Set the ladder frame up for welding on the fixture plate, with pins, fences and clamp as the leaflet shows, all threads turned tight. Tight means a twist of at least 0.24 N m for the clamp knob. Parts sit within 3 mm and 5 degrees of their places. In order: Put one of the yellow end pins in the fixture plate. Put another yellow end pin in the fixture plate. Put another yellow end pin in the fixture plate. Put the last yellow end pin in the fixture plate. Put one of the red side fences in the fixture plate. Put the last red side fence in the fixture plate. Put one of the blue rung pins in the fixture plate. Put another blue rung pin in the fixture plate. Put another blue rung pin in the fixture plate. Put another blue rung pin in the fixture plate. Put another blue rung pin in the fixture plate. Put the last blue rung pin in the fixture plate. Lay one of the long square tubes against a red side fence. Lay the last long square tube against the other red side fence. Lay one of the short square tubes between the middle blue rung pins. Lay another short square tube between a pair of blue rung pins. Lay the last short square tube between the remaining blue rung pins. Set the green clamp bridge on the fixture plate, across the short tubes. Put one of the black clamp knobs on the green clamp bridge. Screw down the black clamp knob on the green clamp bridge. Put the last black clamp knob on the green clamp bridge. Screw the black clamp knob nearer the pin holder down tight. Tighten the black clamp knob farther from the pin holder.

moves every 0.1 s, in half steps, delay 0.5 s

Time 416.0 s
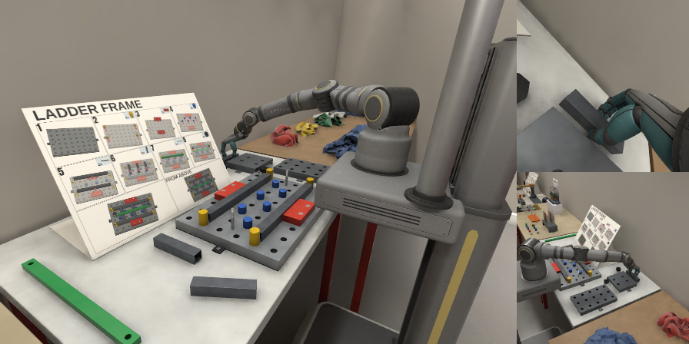C521 R469600535500600500414500550023t513520605i520556606m506556606e558527488

R511422483500508500500
R522424463500518500500
R536442443500526500500
R550464422498536499500
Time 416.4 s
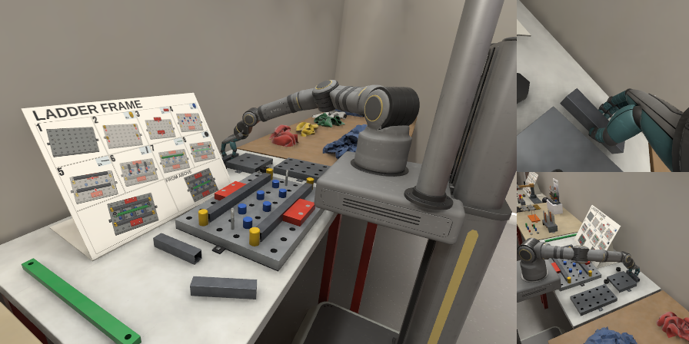C521 R469599535500600500414500550019t513524604i519556605m505556605e558526488

R561474407498544499500
R570480396498548499500
R573480386498550499500
R573482382498550499500
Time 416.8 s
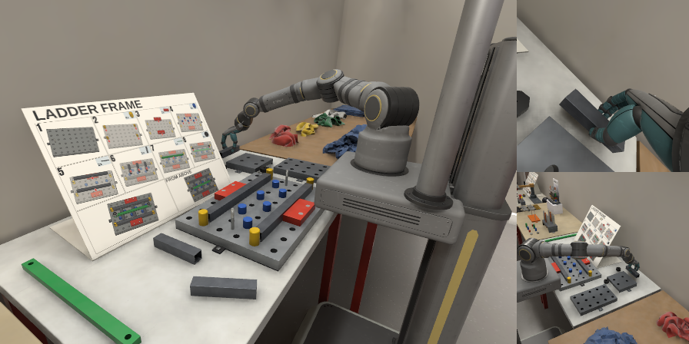C521 R471589533500600500416500554019t513524604i520556605m506556605e562516489

R570482379499550497500
R562482376501550498500
R557482374501550498500e491454450
R549482371500550500500
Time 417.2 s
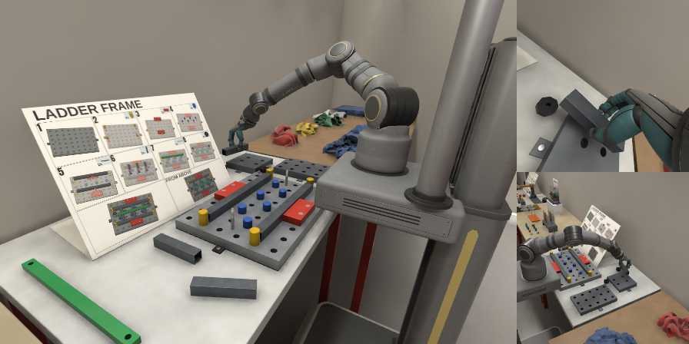C521 R480583518500600500431500572019t513524604i520556605m506557605e565496483

R545482370498550499500
R538482367498548499500
R532482367499548497500
R524482364499550497500
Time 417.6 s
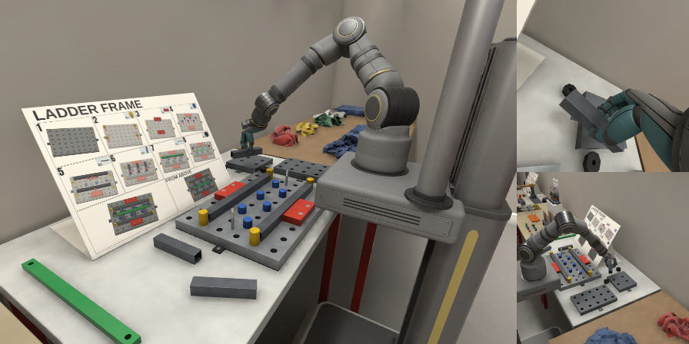C521 R493580497500600500455500589019t513524604i520556605m506557605e566482473

R519482360499550497500
R515482359499550497500e436520470
R512486362499548497500
R512494374498548499500
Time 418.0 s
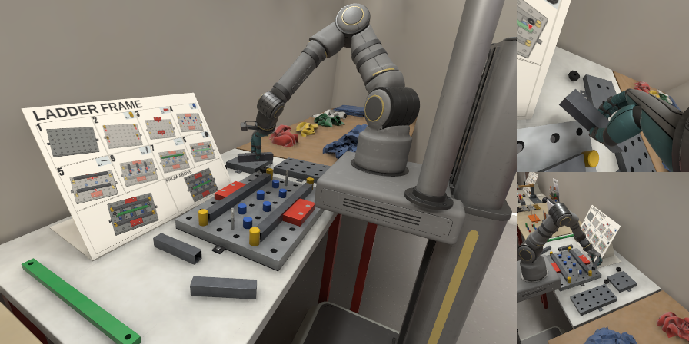C521 R501577475499600500483500599019t513524604i520556605m506557605e563476465

R510506391498548499500
R509526410498542499500
R507544428498534499500
R504550455498522499500
